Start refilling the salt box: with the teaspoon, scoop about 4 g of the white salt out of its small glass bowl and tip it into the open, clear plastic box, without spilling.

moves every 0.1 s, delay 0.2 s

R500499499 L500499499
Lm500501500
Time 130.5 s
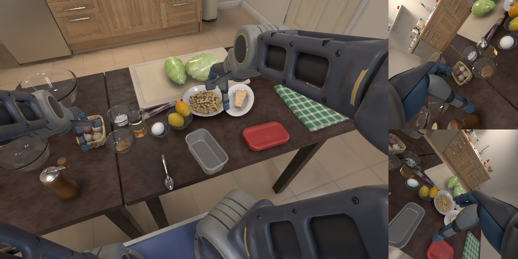C552 R517593354500600500467500594081t513490603i518589604m503590605r489590602e546524254 L425613336500600500533500406081t513510603i518411604m503411605r489410602e455518250

Li498500500m500516499r500509501
Li496500500m500537488r500536496
Li496500500m501547468r502554473
Li497500500m502536463r502544457
Lm501516473r502521462
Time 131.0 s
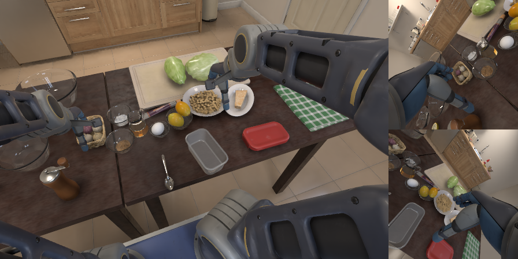C552 R516593354500600500467500594081t513490603i518589604m503590605r489590602e546524254 L425613336500600500533500406069t513510603i514411604m504447593r489446597e455518250

Lm501504488r501504480
Lm500502494r501501493
Lt500499500i500501500m500500496r500499495
R507500501 L503500499499502501500t500492501i499509500m500500497
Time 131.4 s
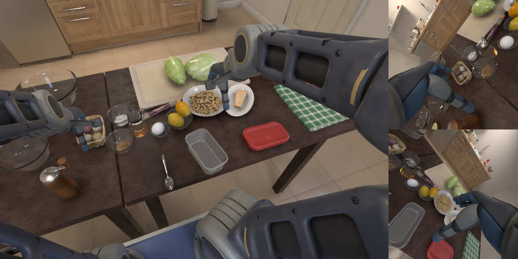C552 R516593354500600500467500594081t513490603i518589604m503590605r489590602e546524255 L425613336500600500533500406061t513511603i513411604m505463566r492467559e455518250

R517500505 L508502500498506503500t500488496i500513494r500499498
R524499508 L512504500497509505500t500485490i500515488
R527499508 L514505500496511506500t500487487i500511488
R528499508 L515505500496512507500t500489490i500510493
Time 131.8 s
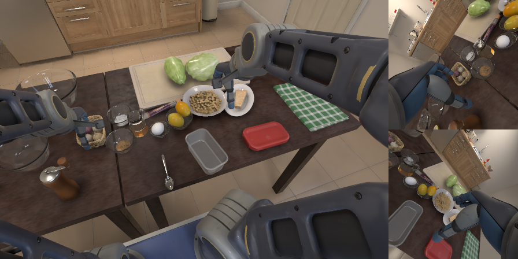C552 R523593356500600500467500594081t513490603i518589604m503590605r489590602e548524256 L428614337496600497526498403040t513498601i513426599m505463563r492466555e456518251

R528499509 L517506501496512507500t501489495i501510498
R527499509 L518506501496512506500t501490498i501509499
R527499509 L520507501496513506500t501495499
R527499508 L522508500496514506500i501505500
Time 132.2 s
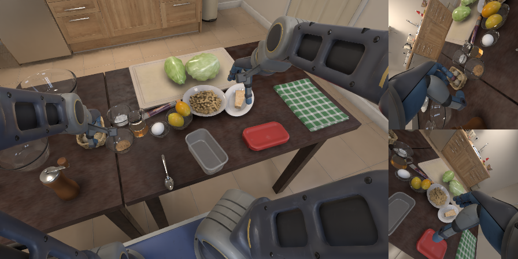C552 R534593360500600500467500594081t513490603i518589604m503590605r489590602e552525259 L435617337485599493509494401021t514484591i514439592m505463563r492466555e457518253

R527499508 L522508500496514506500t500496500i500502500
R527499509 L523509501496514506500t499497499i501507498m500500499r500500499
R527500509 L524509503497514506500t500498500i500501500m500500499r500501500
R527500508 L524509503498515505500t500498499i500504499
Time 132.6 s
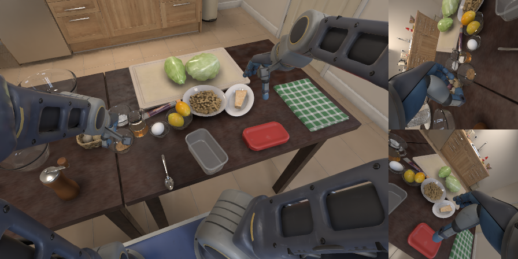C552 R546593364500600500467500594081t513490603i518589604m503590605r489590602e556526262 L444620338474596491489488401014t514480591i514443591m505463562r492466555e457518256

R527499508 L525510503498515505500t501489496i502510495m500500498r500500498
R527499509 L525511504499516504500t500499500i500499500m500500501r500499500
R527499509 L525511505499516503500t500501501r500500501
R527499509 L524512505500516502500
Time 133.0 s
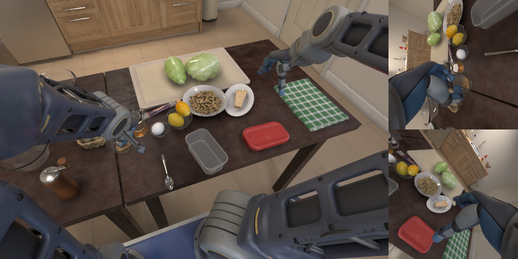C552 R558593368500600500467500594081t513490603i518589604m503590605r489590602e562528266 L454625340465594495468483407004t514473588i516450589m505464561r492466554e457518261

R527499508 L524513505500517501500
R526499508 L522515503500517499500
R523499507 L521517503499517497500
R515498505 L518519501499517496500
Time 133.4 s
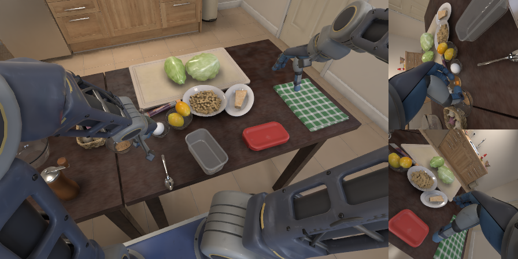C552 R569593372500600500467500594081t513490603i518589604m503590605r489590602e569532270 L464630342464593504446482418011t514477590i515444591m505463563r492467556e457520269

R507499501 L515520499498517495500
L513522496497517493500e488509527
L510523494495516492500e485510529
L508522492494516491500e482512530
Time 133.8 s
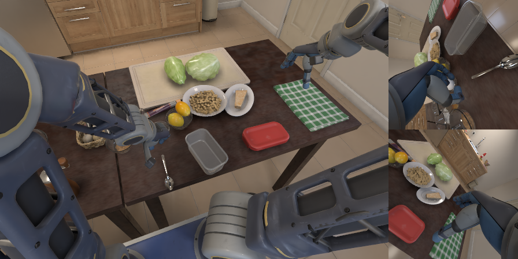C552 R573593374500600500467500594081t513490603i518589604m503590605r489590602e571534271 L471640342472596509426485435011t514477590i515444591m505463563r492467556e453523280

L506521492495516491500e479514529
L505521494495515491500e480516529
L504519496495515490500
L502516497495514491500
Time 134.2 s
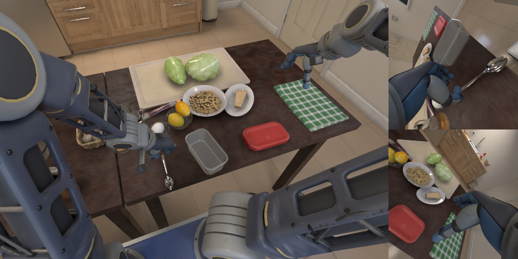C552 R573593374500600500467500594081t513490603i518589604m503590605r489590602e571534271 L475650339487599506411491455011t514477590i515444591m505463563r492467556e445529292

L502514497496512492500
L502510497497508494500
hold
hold
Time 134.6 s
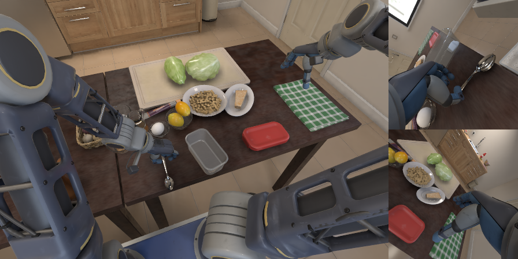C552 R573593374500600500467500594081t513490603i518589604m503590605r489590602e571533271 L476656338499600500404500472011t514477590i515444591m505463563r492467556e440535302

hold
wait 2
R500497498 L500498499
hold
hold
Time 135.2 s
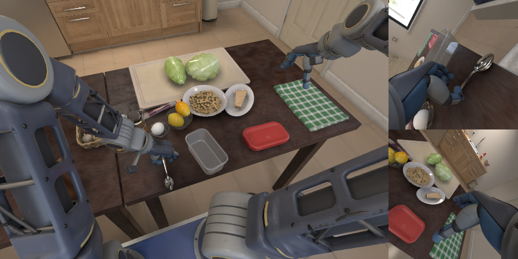C552 R573593374500600500467500594081t513490603i518589604m503590605r489590602e571533271 L476656338500600500404500472011t514477590i515444591m505463563r492467556e440535302

hold
L500500499
L499501498501500498500
L499503498501500496500
L499504498501500496500
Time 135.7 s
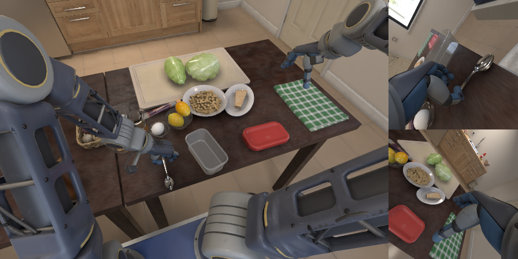C552 R573593374500600500467500594081t513490603i518589604m503590605r489590602e571533271 L476656338500600500404500472011t514477590i515444591m505463563r492467556e439536302

L500504499501500496500
L499504498502500495500
L499504498502501495500
L499504498501500496500
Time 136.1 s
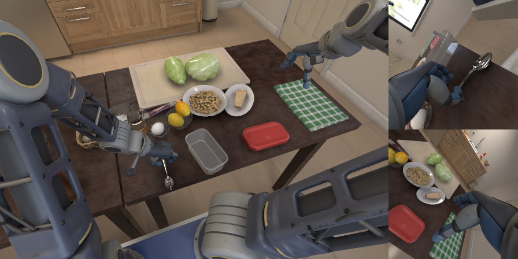C552 R573593374500600500467500594081t513490603i518589604m503590605r489590602e571533271 L476658338506600502404507472011t514477590i515444591m505463563r492467556e434539304

L499503499501500497500
L499503499501500498500
L500503499
L501502499
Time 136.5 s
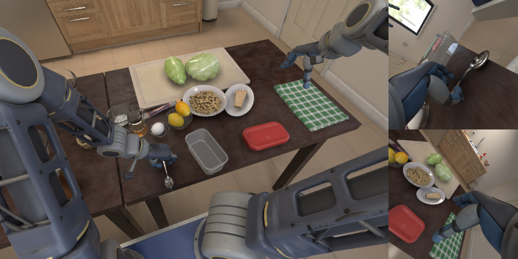C552 R573593374500600500467500594081t513490603i518589604m503590605r489590602e571533271 L476660338512599504405513473011t514477590i515444591m505463563r492467556e431541306

L500502499
L500502499
L500502499
L500502499
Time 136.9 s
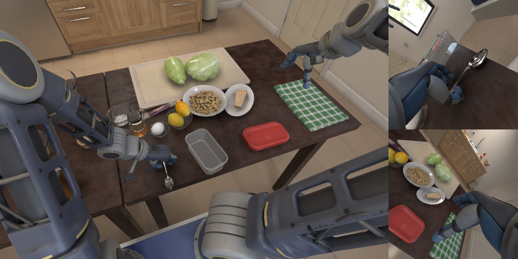C552 R573593374500600500467500594081t513490603i518589604m503590605r489590602e571533271 L476661338512599504405513473011t514477590i515444591m505463563r492467556e430542307

L500502499
L500503499
L500499499
hold
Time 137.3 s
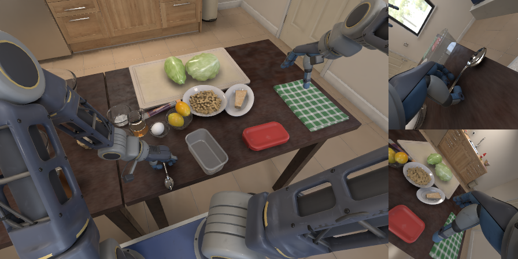C552 R573593374500600500467500594081t513490603i518589604m503590605r489590602e571533271 L476662337512599504405513473011t514477589i515444591m505463563r492467556e430543308

Lt501501501
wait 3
L501500499
L501501499499500499500
Lt501501501
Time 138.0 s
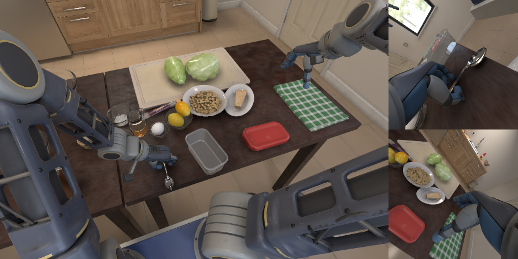C552 R573593374500600500467500594081t513490603i518589604m503590605r489590602e571533271 L476662338512599504405513473011t514477590i515444591m505463563r492467556e430543308

hold
hold
Lt500496501i500504500
hold
Li500504501
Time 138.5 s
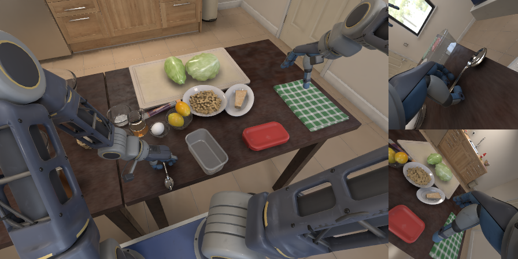C552 R573593374500600500467500594081t513490603i518589604m503590605r489590602e571533271 L476662338513599503405513473010t514477590i515445591m505463563r492467556e430543308

Lt500497500i500505500
hold
Lt500503501i501505500
Lt500504501i500505500
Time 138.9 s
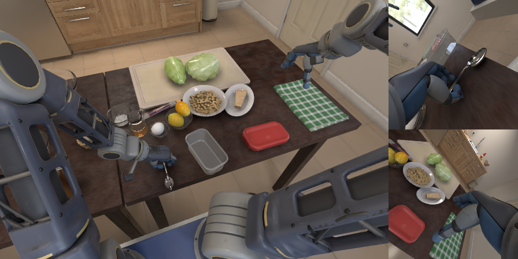C552 R573593374500600500467500594081t513490603i518589604m503590605r489590602e571533271 L476662337513599503405513473003t514472590i515450592m505463563r492467556e430543308

Li500505500
Li500505500
Lt501496499i501505497m500500499r500500499
Lt502486494i503513490m500500497r500500498
